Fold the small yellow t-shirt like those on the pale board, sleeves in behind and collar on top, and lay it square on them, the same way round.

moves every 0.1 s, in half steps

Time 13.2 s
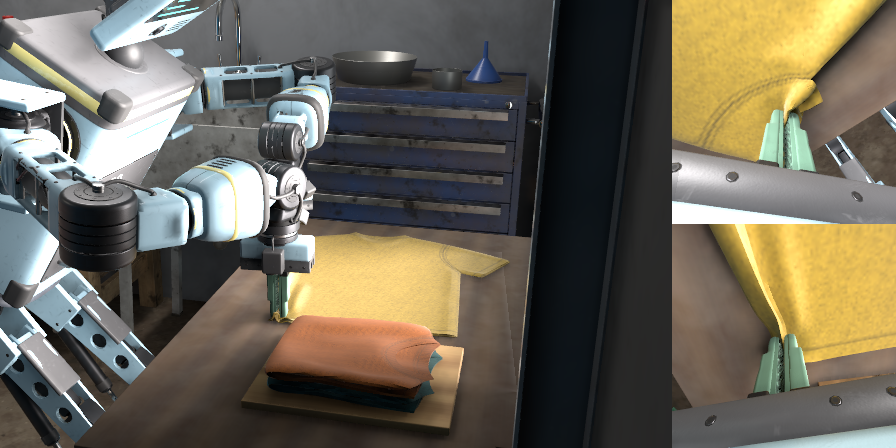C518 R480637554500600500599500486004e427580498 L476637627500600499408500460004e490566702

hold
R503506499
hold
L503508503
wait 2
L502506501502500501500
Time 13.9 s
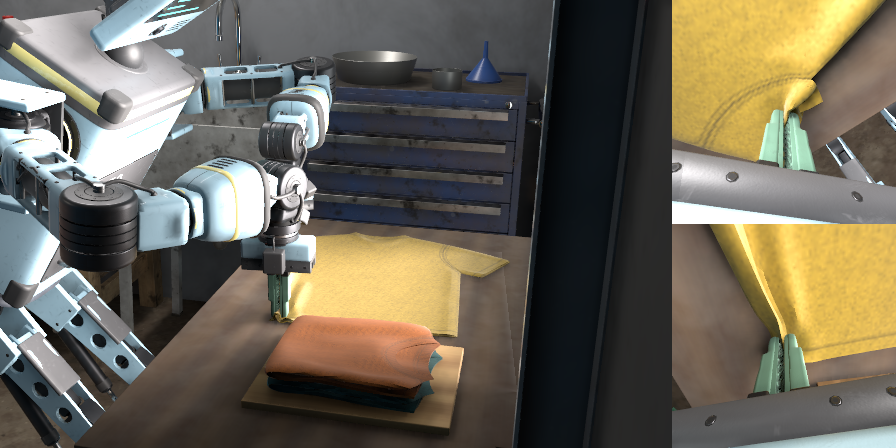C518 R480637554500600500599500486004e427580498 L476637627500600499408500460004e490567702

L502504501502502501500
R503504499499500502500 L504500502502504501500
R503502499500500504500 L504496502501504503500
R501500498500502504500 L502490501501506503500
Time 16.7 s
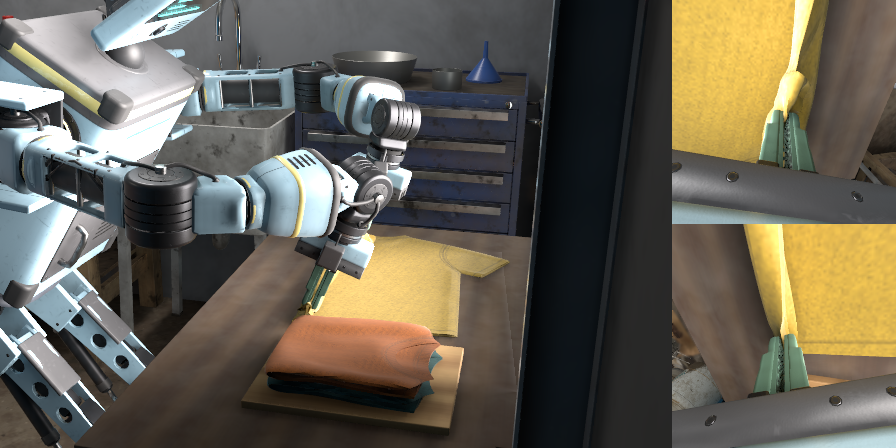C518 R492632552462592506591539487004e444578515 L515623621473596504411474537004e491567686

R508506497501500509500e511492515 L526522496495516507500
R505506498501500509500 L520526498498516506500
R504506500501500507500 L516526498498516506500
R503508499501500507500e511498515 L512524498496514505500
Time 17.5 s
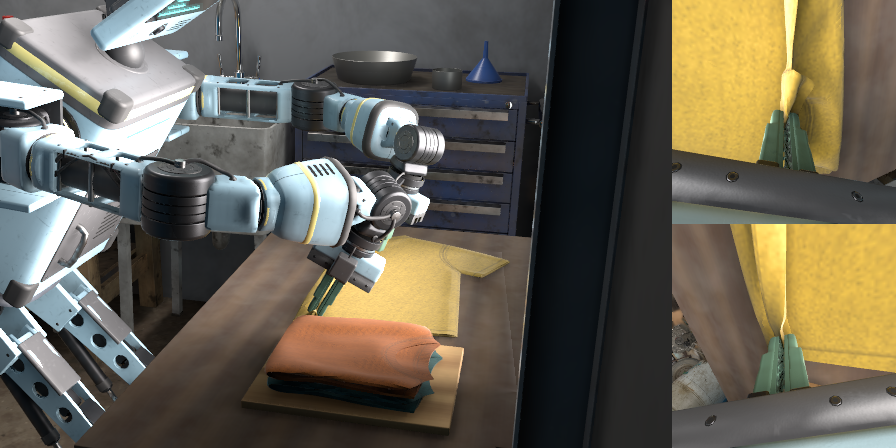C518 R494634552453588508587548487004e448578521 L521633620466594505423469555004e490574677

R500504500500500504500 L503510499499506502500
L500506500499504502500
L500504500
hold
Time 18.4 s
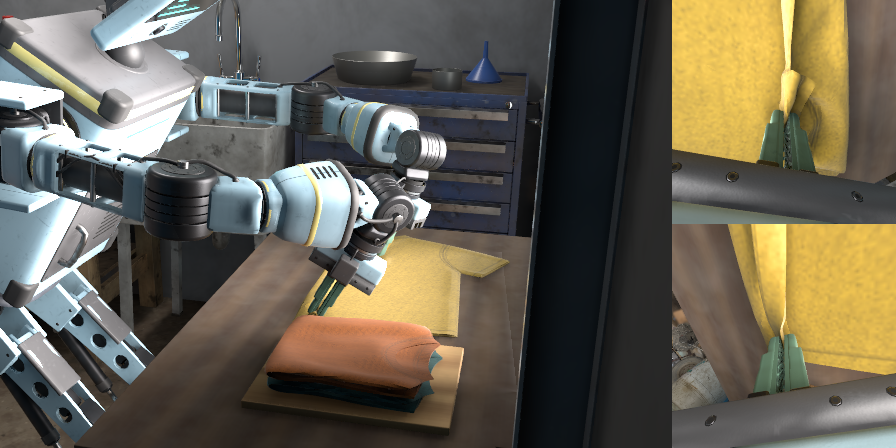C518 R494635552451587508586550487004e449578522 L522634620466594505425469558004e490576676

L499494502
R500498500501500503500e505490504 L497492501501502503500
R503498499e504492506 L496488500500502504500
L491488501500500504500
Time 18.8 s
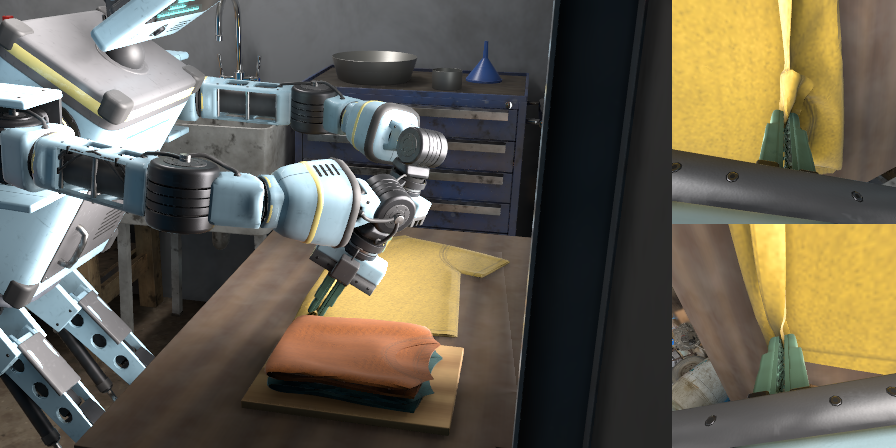C518 R494635552450586508585550487004e449576523 L521632620464593506426467558004e490575675

R503498499 L488488502501500503500
R504498500499500502500 L486492503502500505500
R504498500 L486494503
R504500500501500503500 L486498503500500504500
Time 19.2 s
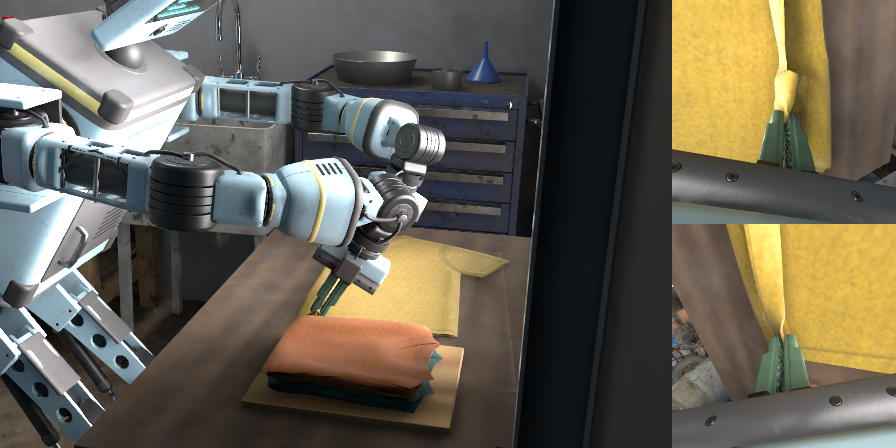C518 R495634552450586508585551487004e450576524 L518630621461592506427465558004e490575677

R505500498 L486502503500500504500
R504502500 L486506503500500504500
R504502500499500502500 L488508503500500504500
L490510502500500504500
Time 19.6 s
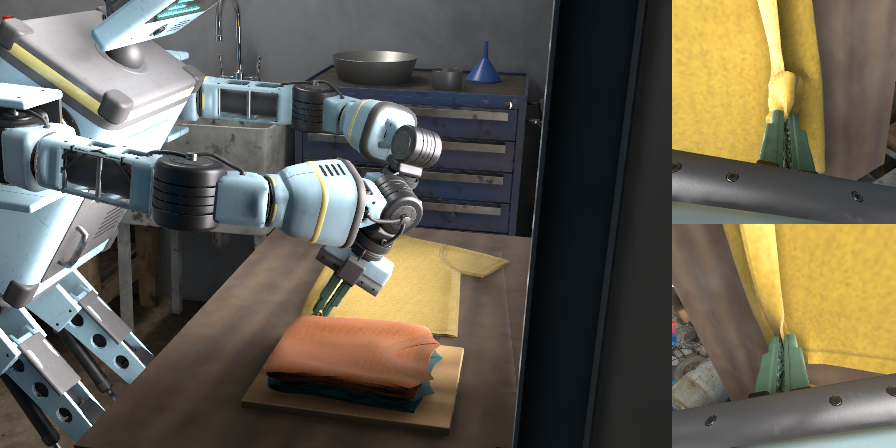C518 R496634552449585509584552487004e451577526 L515631621458591506427463558004e491576679

R503502499 L493512501500500504500
L496510500501500503500
R500502500 L498508499
hold
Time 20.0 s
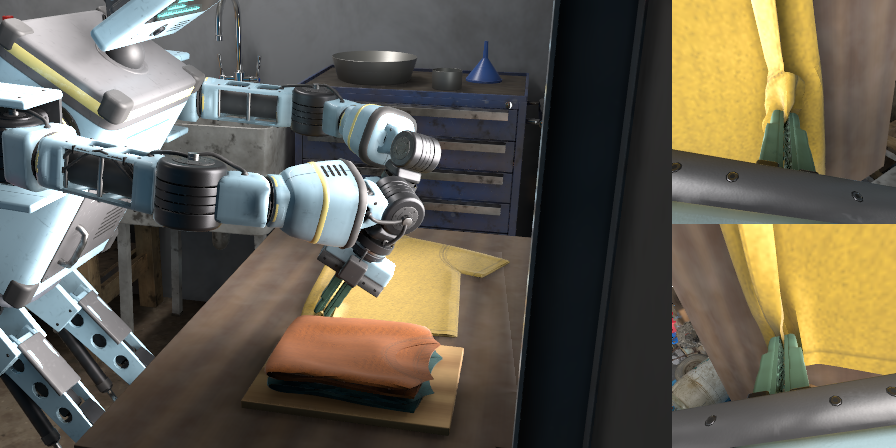C518 R496635552448585509584552487004e451577527 L514633621456590507428461557004e491577678

hold
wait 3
R500498500500500500510 L502500501500502500510
R503496499500500500514 L503498499500500500514
R504494500499500497500 L503496499
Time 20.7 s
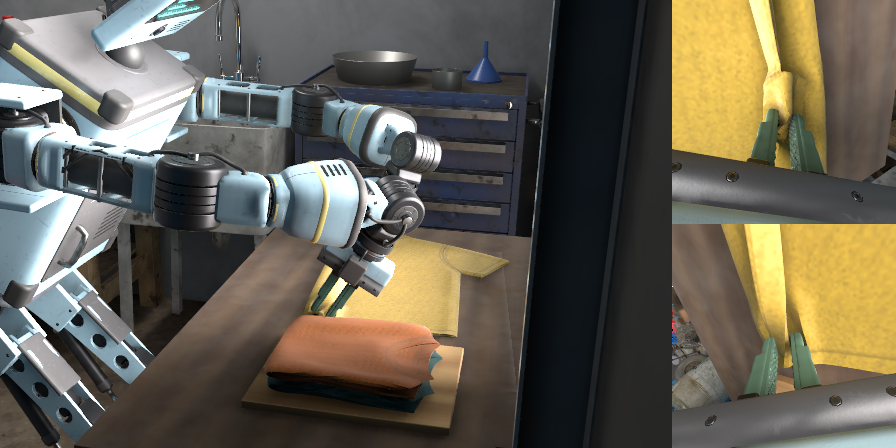C518 R497634551448585509584552487018e451577527 L514633621456590507428461558018e491577678

R504494500498500495507 L505496498499500497507
R504494500498500495500 L508496497500500496500e499488497
R505496498499500493503 L510496498500500496503
R507498499499500493500 L510498498500500496500
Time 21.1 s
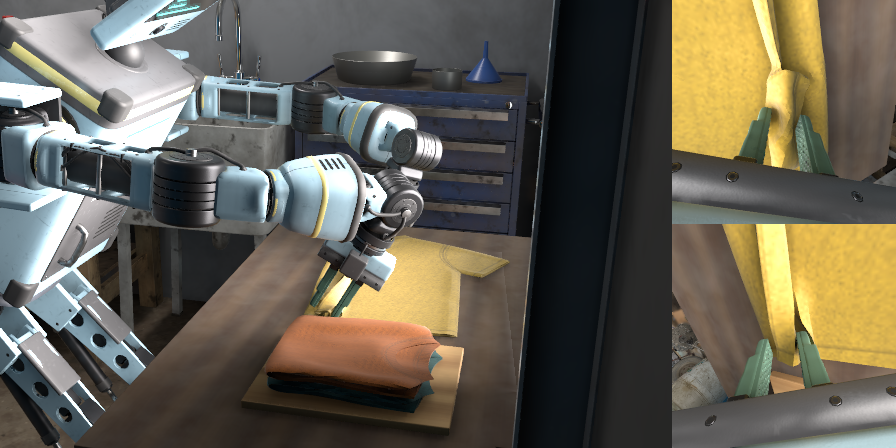C518 R498633551452588507587548487028e451575525 L516632621459591506427463558028e490575677

R507498499499500493500 L510500498501500494500
R509498499499500491500 L512498497499500493500
R510500498499500491500 L512500497497500492500
R512500498498500488500 L515502496498500488500
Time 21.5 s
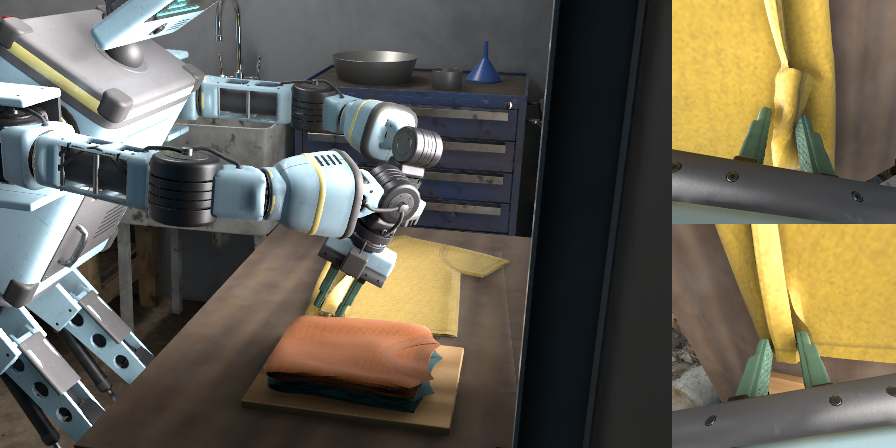C518 R499633551458590507589543486028e450574524 L518632620463593505425467558028e490575677

R516500498497500486500 L518500494497500486500
R517500496496500483500 L521500492498500484500
R519502497497500481500 L524500491497500481500
R519502497497500481500 L524500489497500481500
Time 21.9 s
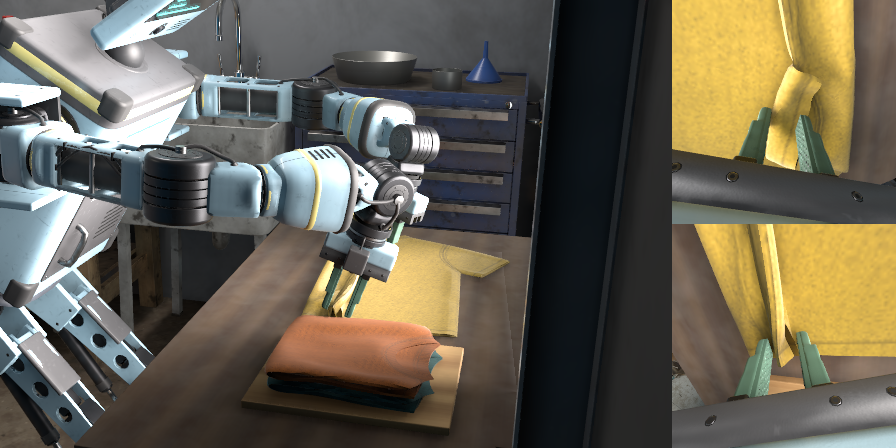C518 R503633551469595505594531486028e448573521 L523633618475597504422477558028e491573678

R519502495497500481500 L524500489496500483500
R520502498498500484500 L524502489498502484500
R519500497499500487500 L524502491497502486500
R519500497498500488500 L522500490497502488500
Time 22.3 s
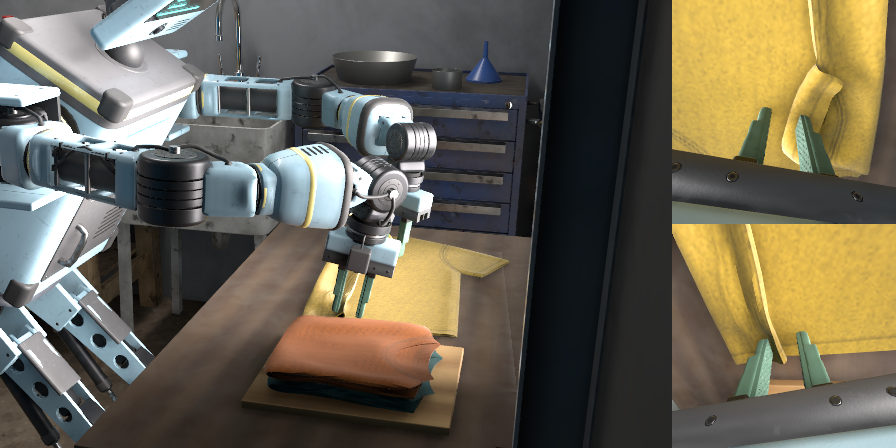C518 R507633550481598503597519485028e447573519 L528633616487599502420488559028e491573678

R519500497498500488500 L522500490498502490500
R519500497498500490500e500490500 L523500486499502491500
R519500495498500490500 L525500487499500491500e497492481
R520500498498500490500 L523498486498502490500
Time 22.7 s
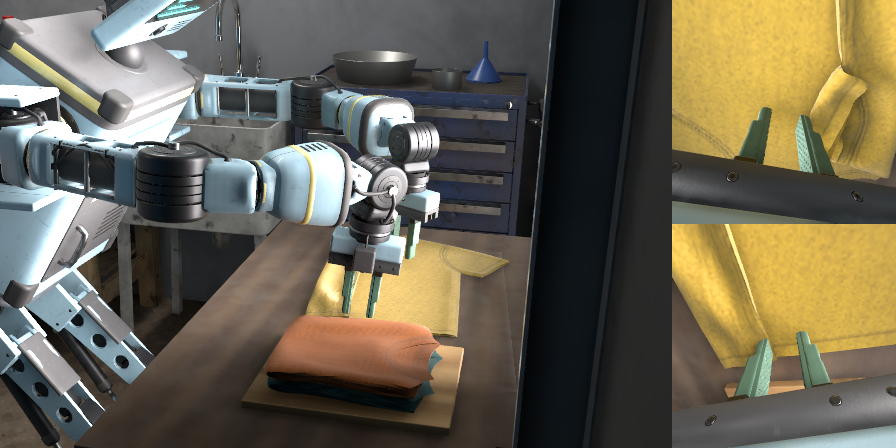C518 R512633549489599502598511485028e447571519 L533633613494600501420494560028e490572674

R519500497499500491500 L523496488499502493500
R517498496499500493500 L520500489498502495500
R515500496499500493500 L517500490498502495500
R513500499 L516498494
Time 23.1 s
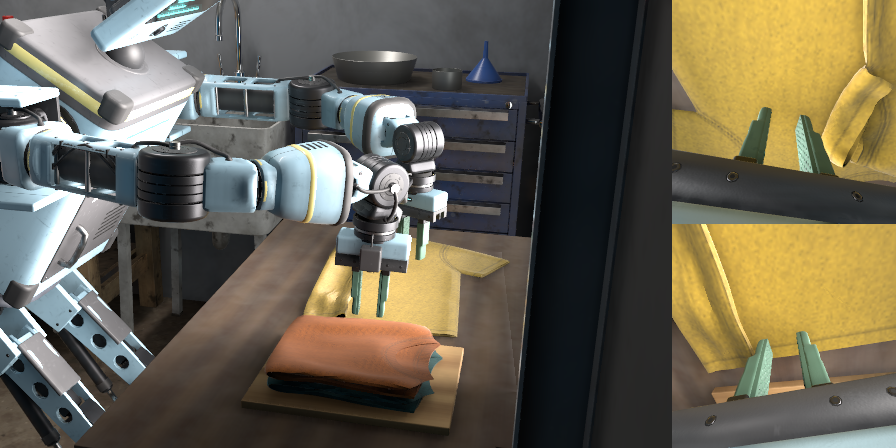C518 R516633548495600501599505485028e447571519 L538632611499600500421499562028e490572671

R509498499 L513496495501502498500
R509496499499500497500 L509496495
R509492499500500496503 L507492499500502500503
R507488499 L507486499500502500500
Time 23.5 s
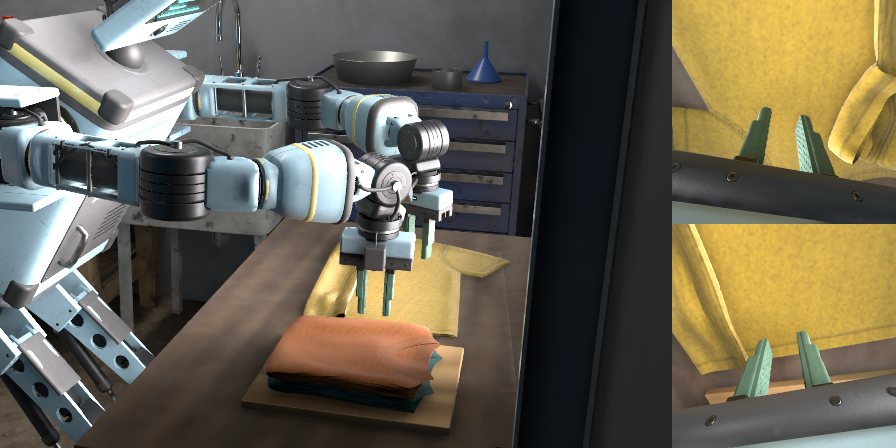C518 R518632548497600500599503485031e448571520 L540631610499600500422499563031e489572668

R507484499 L507482499500504500500
R507482499501500498500 L507480499
R506478501499500497504 L506476501500502500504
R505474498 L506474501500502500500
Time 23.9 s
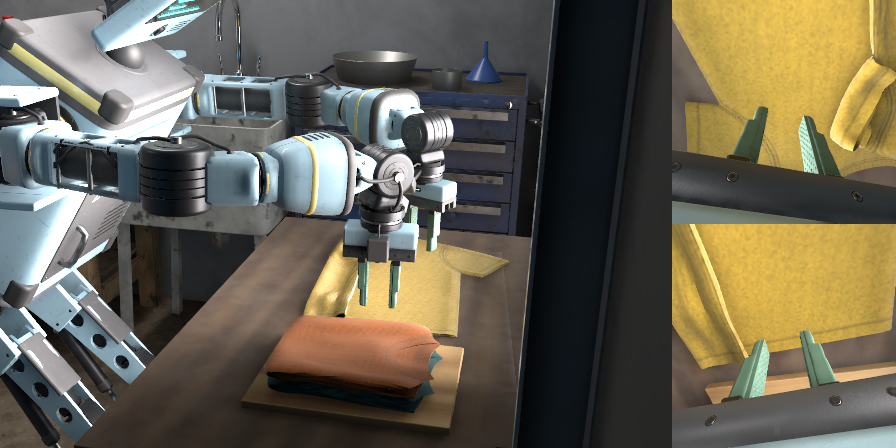C518 R519628548498600500599502485035e448569520 L542627610499600500423499564035e488570666

R504472500 L506470501500504500500
R504472500 L504468502500504500500
R504470500501500498506 L503468503500504500505
R503468499 L505466504
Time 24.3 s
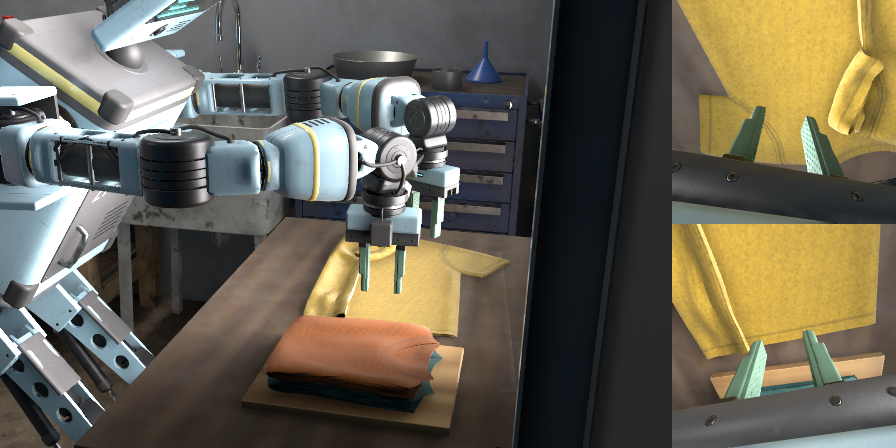C518 R520622548499600500599501485041e448567521 L543620611499600500425499566040e488566665

R501470498 L503466503500502500500
R500482500 L501478503
R500494500
L500500500
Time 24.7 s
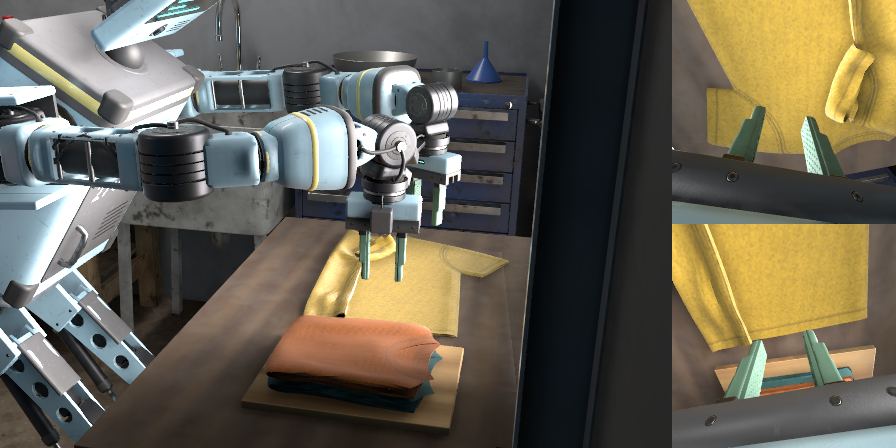C518 R520618548499600501599501485041e448565521 L543615611499600500426499567040e488564664

hold
hold
L497502503500502500500
L491504505
L487508510500502500500e506494531
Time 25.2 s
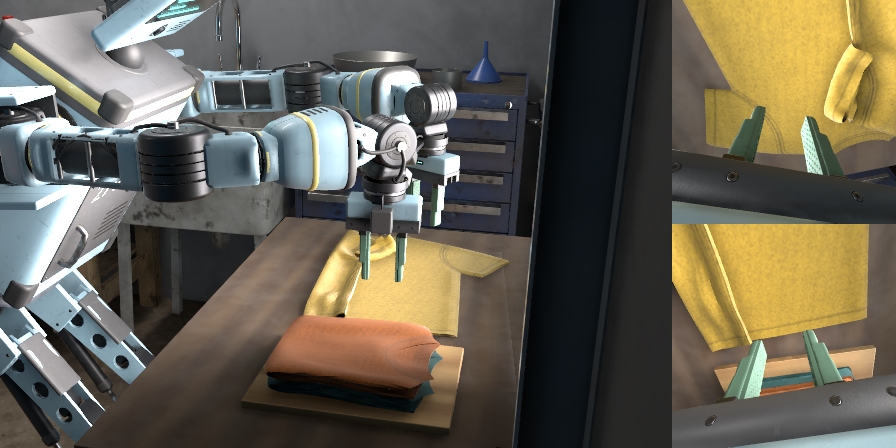C518 R520618548499600501599501485041e448565521 L542616612499600500427499568040e488564666

L481510514500504500503
L473512517500506500500
L469516522500508500500
L469516522500508500500
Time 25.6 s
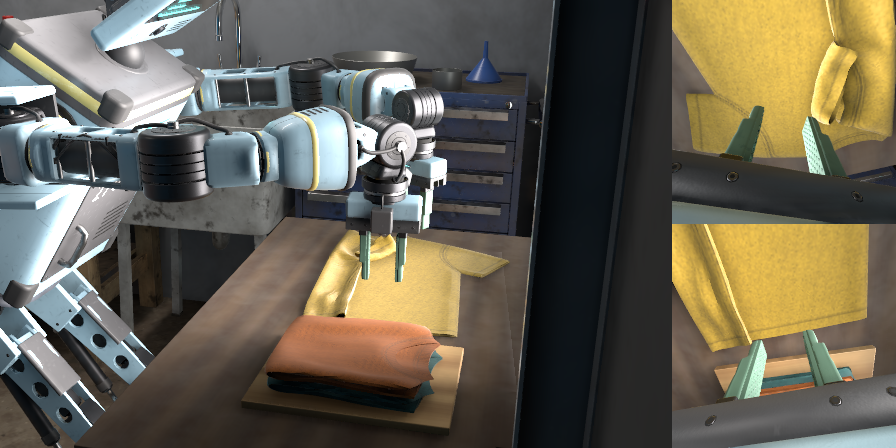C518 R520618548499600501599501485041e448565521 L537618615500600500430500571043e490564677

L467514521500508500500
L467514521500508500500
L470514520499508502503
L472514519499506502500
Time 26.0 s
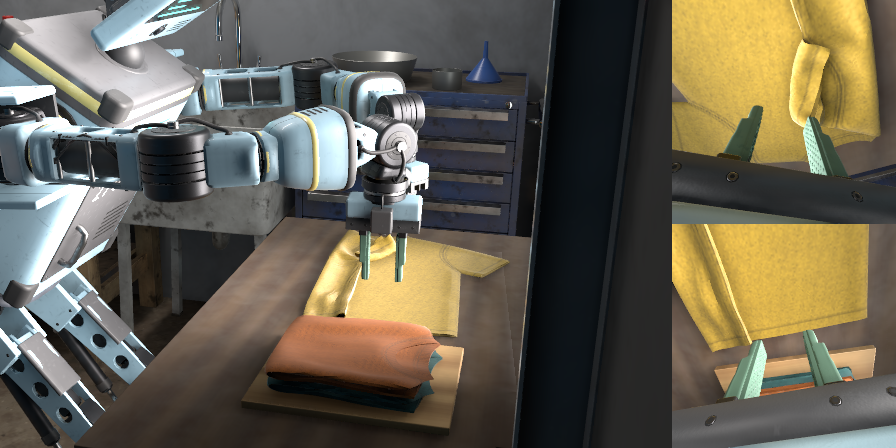C518 R520618548499600501599501485041e448565521 L530621620500600500434500575046e491565687

L477512514500506500500
L483508510
L491506507
L497502503
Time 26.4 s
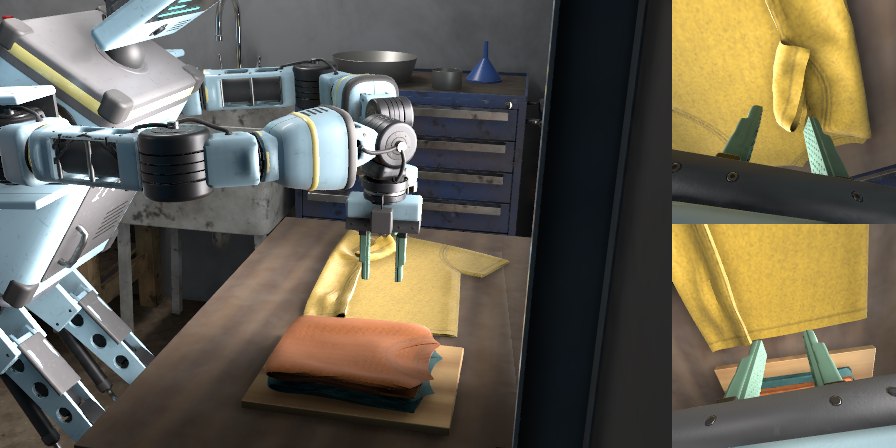C518 R520618548499600501599501485041e448565521 L526623622500600500436500577046e491566691

hold
hold
L500510500e499500502
L500522500500502500500e501504498
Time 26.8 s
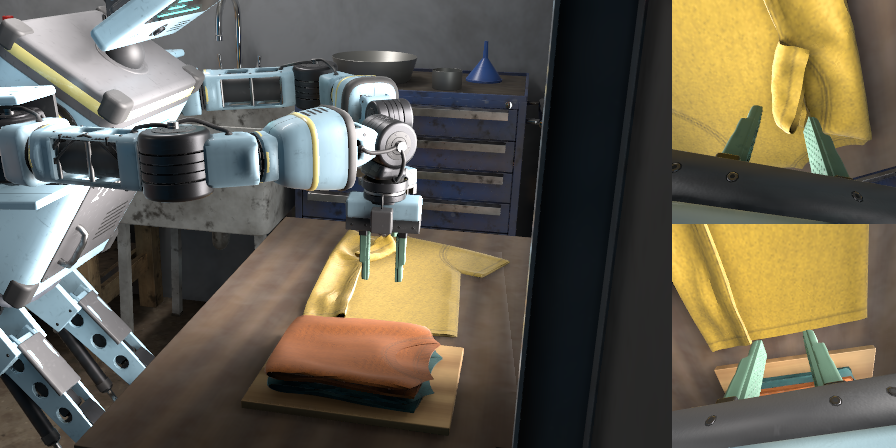C518 R520618548499600500599501485041e448565521 L526625622500600500436500577046e491566691

Re501492503 L500526500e502506496
L501524498e500514500
L501522498e500514500
L501522498e500512500
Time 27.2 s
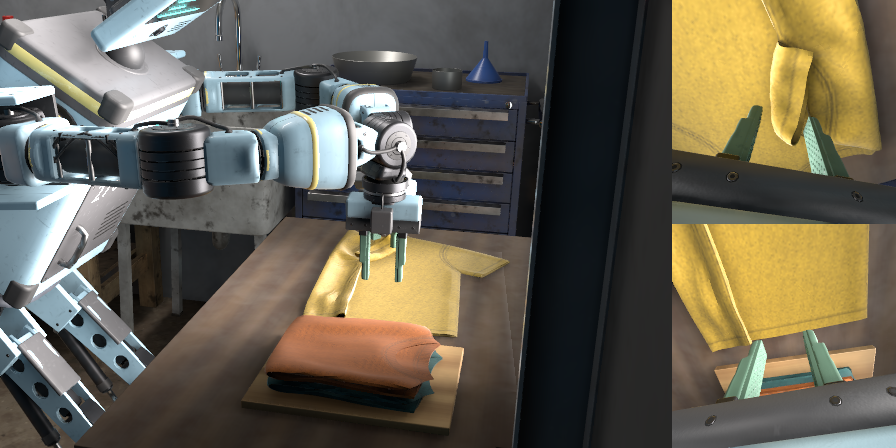C518 R520618548499600500599501485041e448564521 L526630622500600500437500577046e491569691

L501516498e500504496
R500500500 L501514498e500504496
L503508499
L500510500499500502497
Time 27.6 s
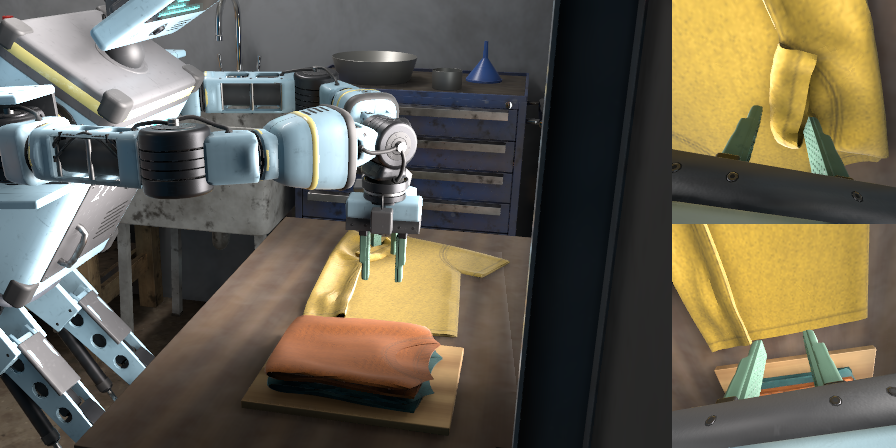C518 R520618548499600500599501485041e448564521 L526633622500600500437500577046e491570690

hold
L501500498500500500492
hold
L503500497500500500490
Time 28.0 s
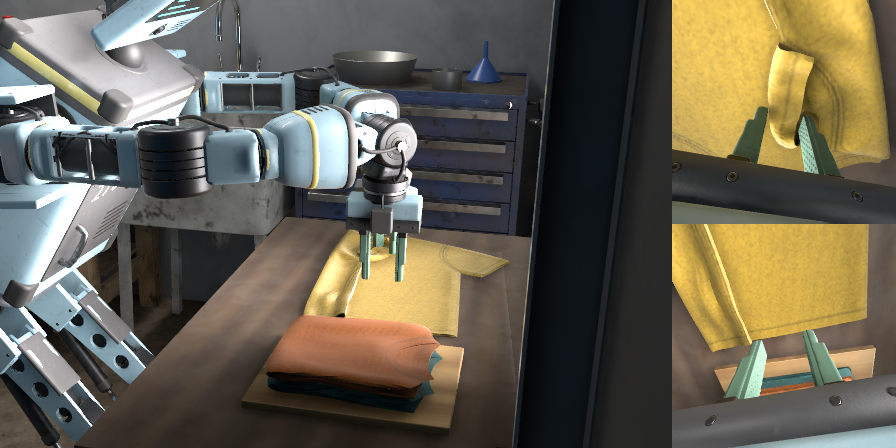C518 R520618548499600501599501485041e448564521 L526633621500600500437500577028e491570690

L503500497500500500491
L503500497500500500490
hold
L501500498500500500490
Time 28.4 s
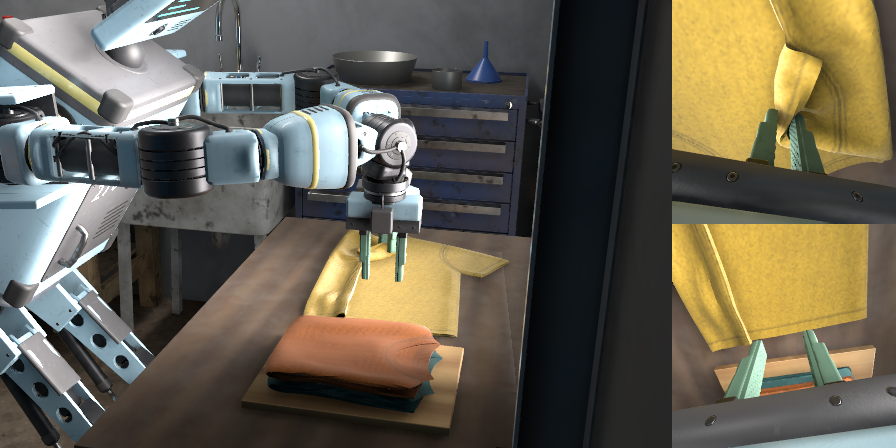C518 R520618548499600500599501485041e448564521 L527633621500600500437500577015e491570689

L502500496500500500493
hold
L501500498500500500503
L500500500500500500495
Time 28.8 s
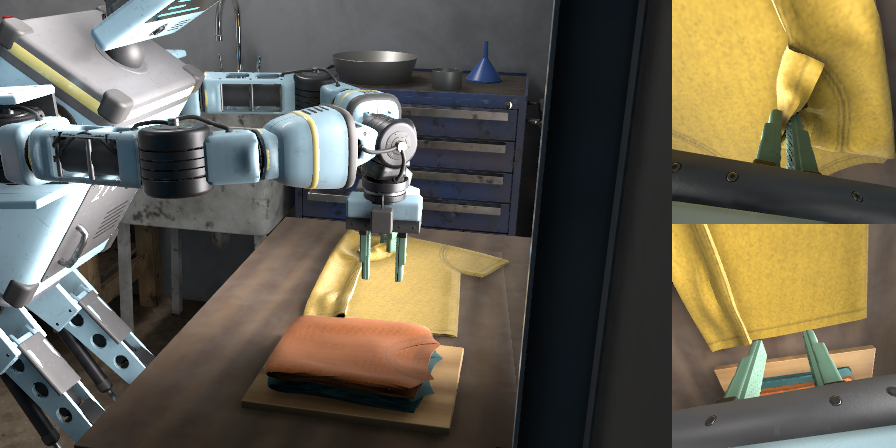C518 R520618548499600500599501485041e448564521 L527633620500600500437500577006e491570688

hold
L501500498
hold
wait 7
L500498500
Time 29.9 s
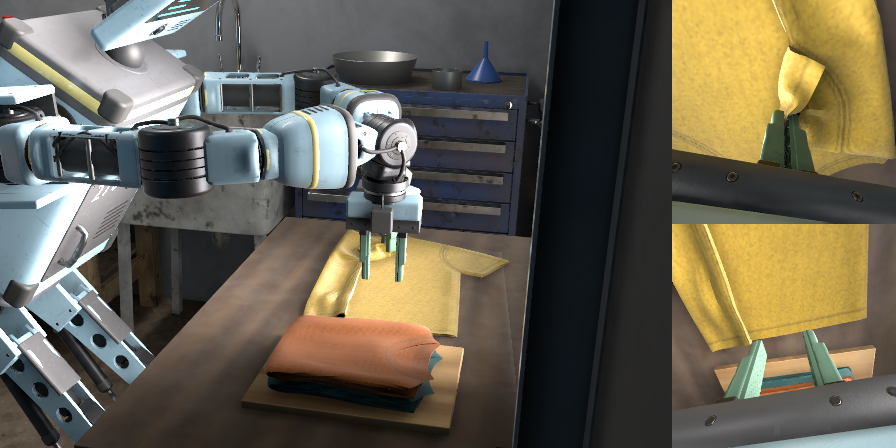C518 R520618548499600501599501485041e448564521 L527633620500600500437500577003e491570688

L500494500
L499488502500498500500
L498482504
L498474504500496500500
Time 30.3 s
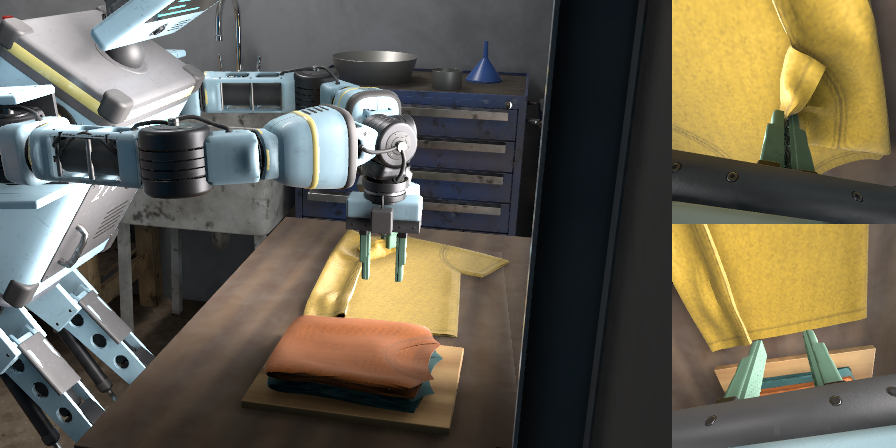C518 R520618548499600501599501485041e448564521 L527631621500600500436500577003e491569689

L497470503500494500500
L491464505500492500500
L489462506500490500500
L487462505500488500500
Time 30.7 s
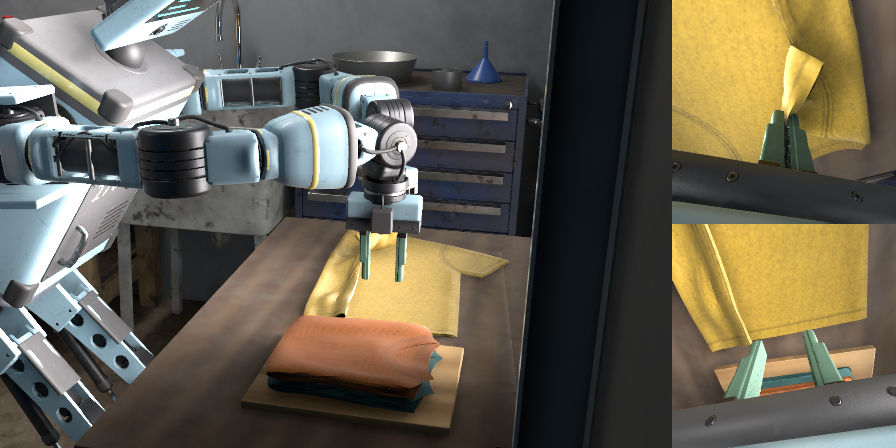C518 R520618548499600501599501485041e448564521 L526623621500600500431500573003e491566691

L485464504502488501500
L482462506502484501500e497470507
L478460506500480500500e496470514
L473462506500478500500
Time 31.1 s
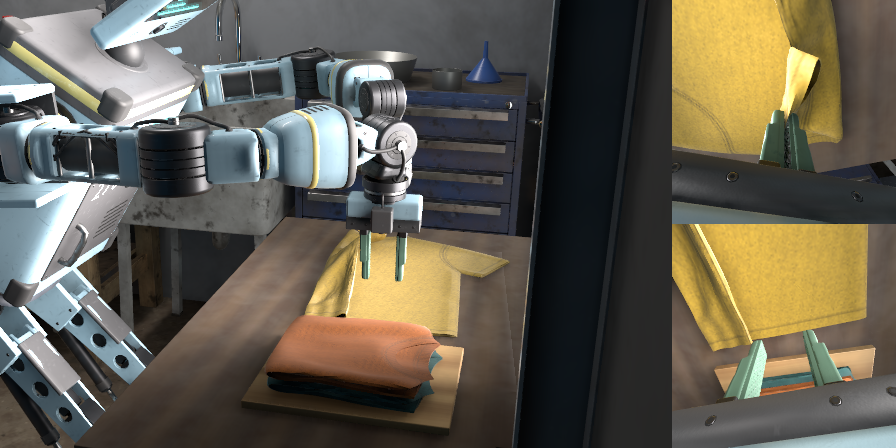C518 R520618548500600501599501485041e448564521 L522614622500600500423500564003e490560693

L469464506500476500500
L469464506500476500500
L467474510500476500500
L466480507500476500500
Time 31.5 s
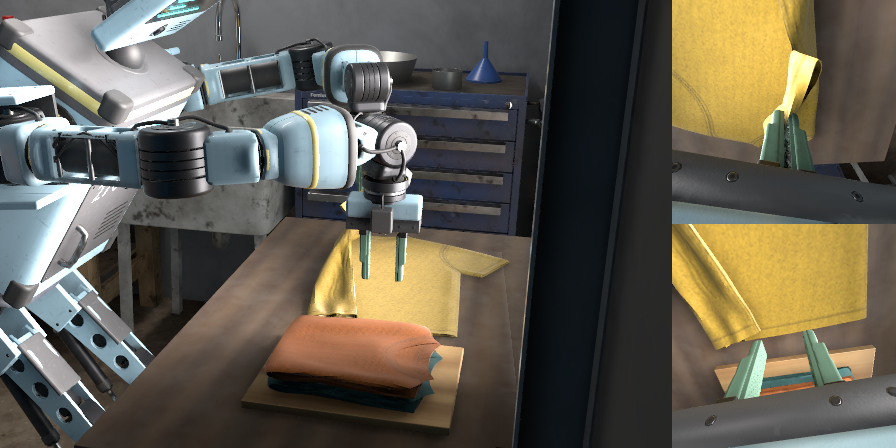C518 R520618548499600501599501485041e448564521 L515607624501600500413500549003e489556697

L465486507499476502500
L462490508499478502500
L462490508500480500500
L465492507500480500500e494484513
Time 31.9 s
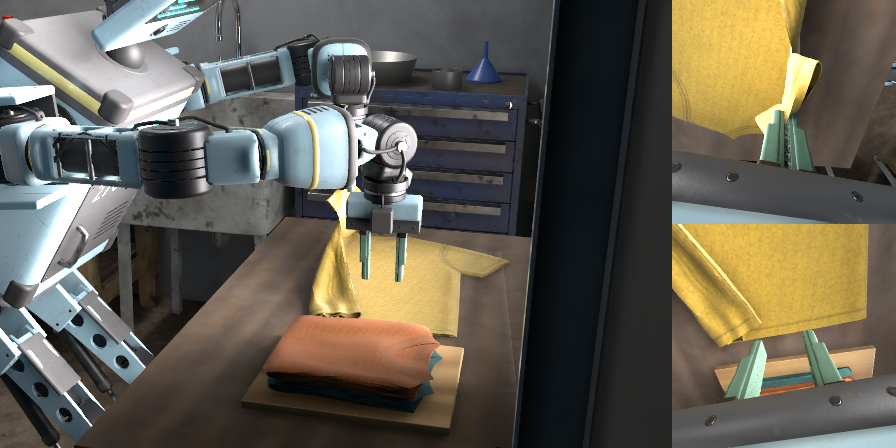C518 R520618548499600501599501485041e448564521 L506605626500600500406500534003e488555701

L466494507500482500500
L472498505500486500500
L479500504501490503500
L486500503501492503500
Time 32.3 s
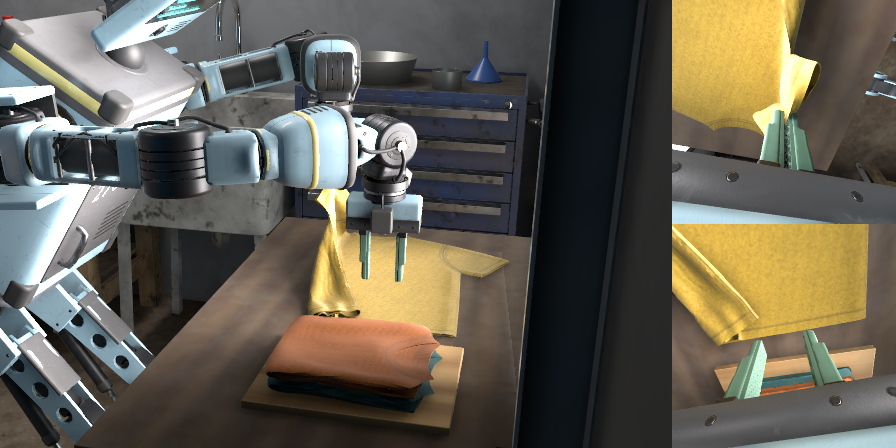C518 R520618548499600501599501485041e448564521 L500604627500600500403500523003e488553703

L492500503
L497500501
hold
hold
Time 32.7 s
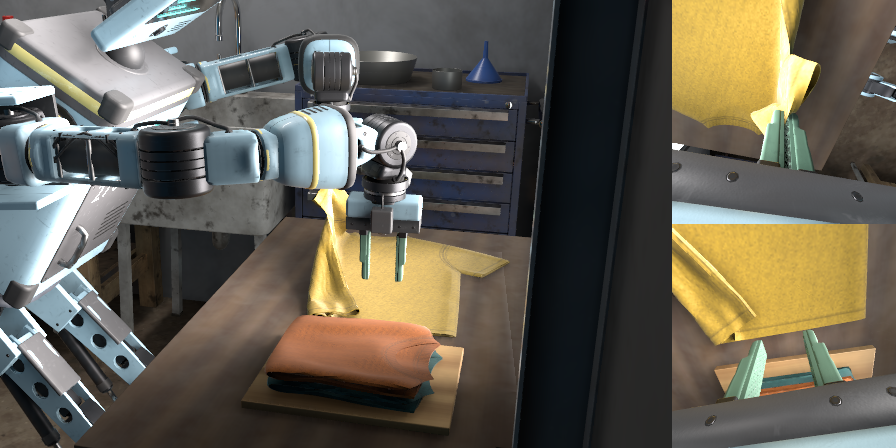C518 R520618548499600501599501485041e448564521 L499604627500600500402500521003e487553703

L500500500
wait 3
L503502499
L504504500
L505506498498502499500
L507508499498506499500
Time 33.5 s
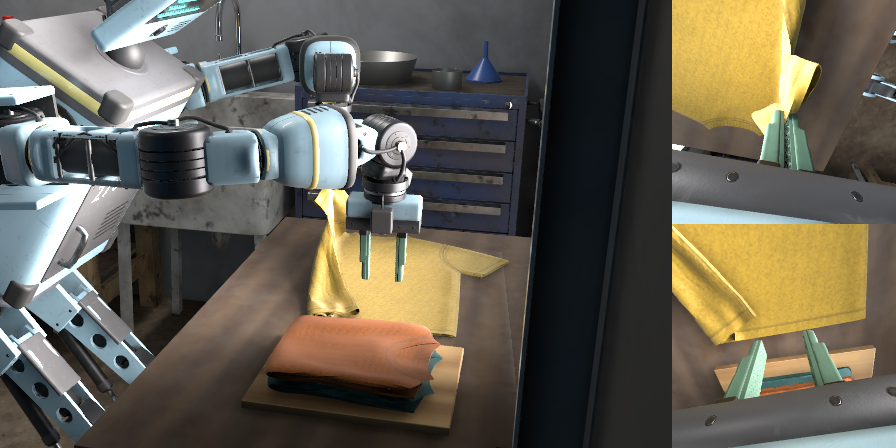C518 R520618548499600501599501485041e448564521 L500605627500600500402500522003e488553703

L512510498501506498500
L516514498501506498500
L517516496500508500500
L519518497500510500500
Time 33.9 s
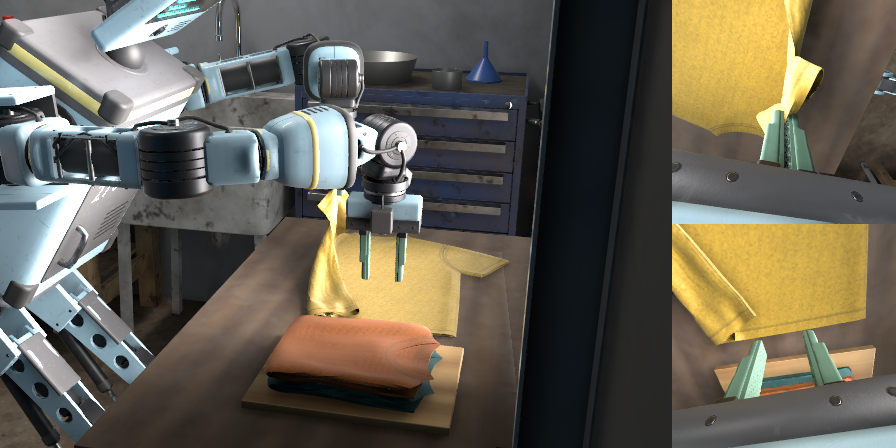C518 R520618548499600501599501485041e448564521 L503608626500600500404500527003e488555703

L521518496500512500500
L526520496500514500500
L528522495500514500500
L528522495500514500500
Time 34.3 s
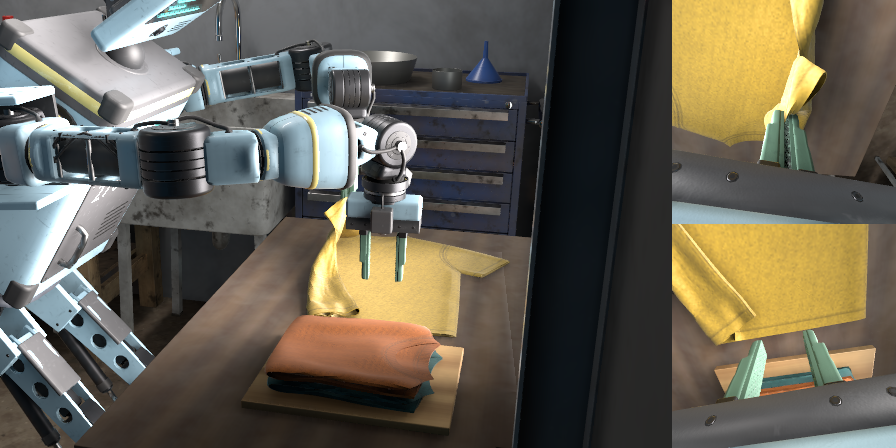C518 R520618548499600500599501485041e448564521 L508612626500600500407500537003e489558701

L533522494498516499500
L535522495498516499500
L533522494501516498500e503506484
L530524496501516498500
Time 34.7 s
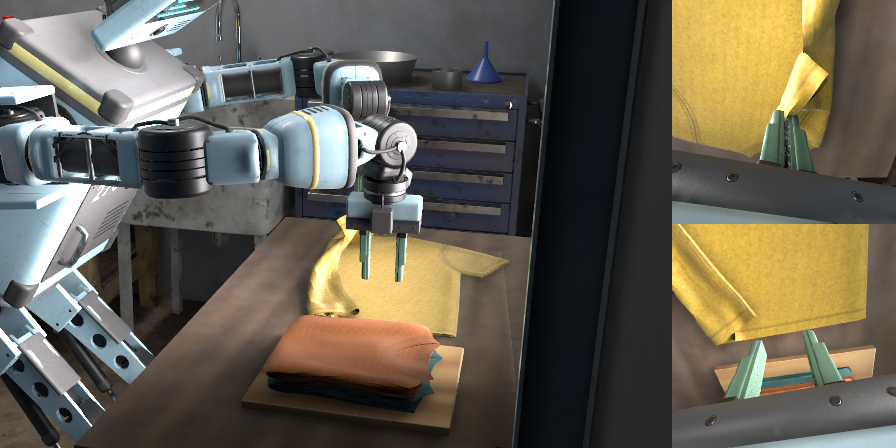C518 R520618548499600500599501485041e448564521 L516617625500600500412500548003e490561698

L530524496500514500500
L529528497501512503500
L528524497500510504500
L528524497501510507500
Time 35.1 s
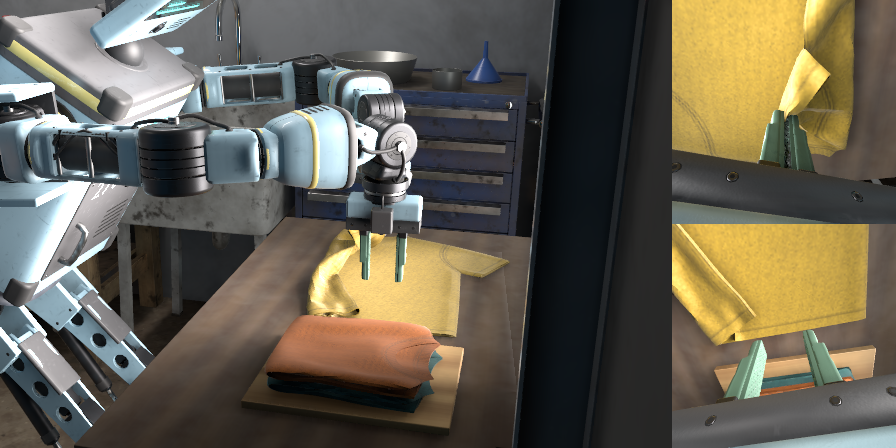C518 R520618548499600500599501485041e448563521 L522622624498600500417499556003e491564694

L526524496502510512500
L523526497503510514500
L523526497503508514500
L520522498503506514500
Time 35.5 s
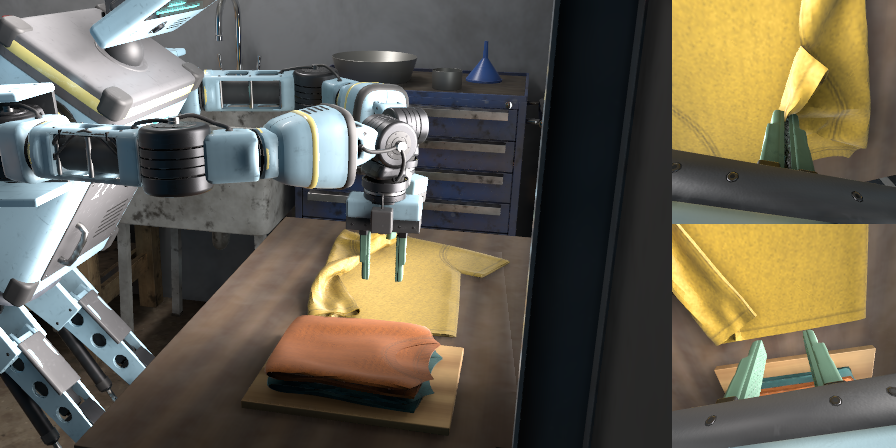C518 R520618548499600500599501485041e448563521 L528628623488599502422489561003e491569686

L518518499503506512500
L513516499504506511500
L510512498503504508500
L507508499502502505500
